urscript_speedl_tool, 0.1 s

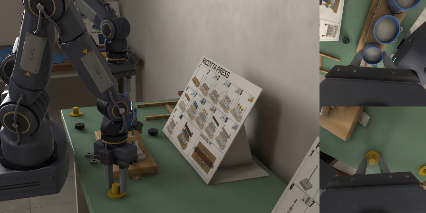R -116 617 1161, 0 100 0, 83 0 -56, 35. L -136 481 1488, 0 100 0, -81 0 -59, 57. Base. Camera 645, 0 32 95, 100 0 0

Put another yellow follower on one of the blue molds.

speedl(in_tool([0.000, 0.000, 0.000, 0.00, 0.00, 0.00]), a=5) # right
rq_move(231) # right
speedl(in_tool([0.000, 0.000, 0.000, 0.00, 0.00, 0.00]), a=5) # left
rq_move(138) # left
set_base([0.000, 0.000, 0.00])
